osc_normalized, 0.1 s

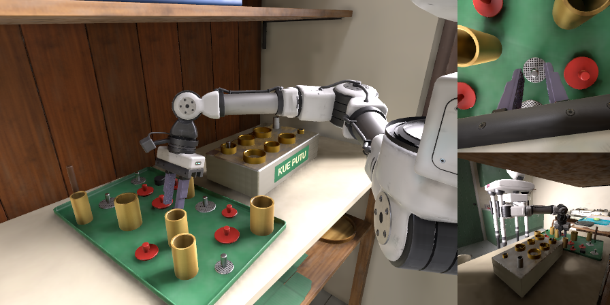R 701 117 51, -8 31 -95, 96 26 0, 30. Base. Camera 154 345 420, 75 -53 -40, -59 -81 -3

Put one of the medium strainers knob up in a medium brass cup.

[0.000, 0.000, -0.021, 0.000, 0.000, 0.000, 0.46, 0.000, 0.000, 0.000]
